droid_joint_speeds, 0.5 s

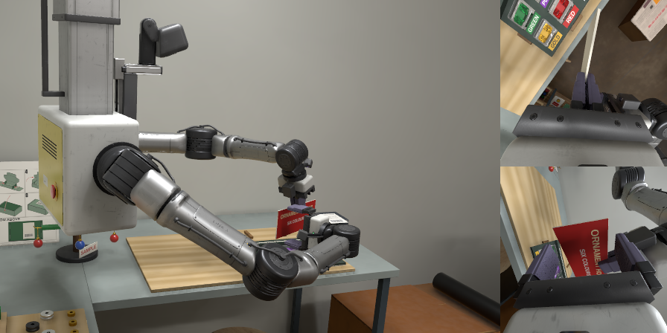R joints 49 38 -48 72 146 -88 3, 542 -186 991, -34 94 0, 0 0 100, 94. L joints 89 -9 -86 61 67 -92 88, 602 -130 1028, 32 11 -94, 33 -94 1, 2. Torso joints 324. Base. Camera -391 -1392 1493, 53 82 -22, 85 -53 7

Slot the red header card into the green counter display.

[0.04, 0.01, 0.03, -0.16, 0.00, -0.16, -0.03, 0.00, -0.11, 0.45, -0.01, 0.23, -0.03, 0.34, -0.39, 1.00, 0.000, 0.000, 0.000, 0.000]
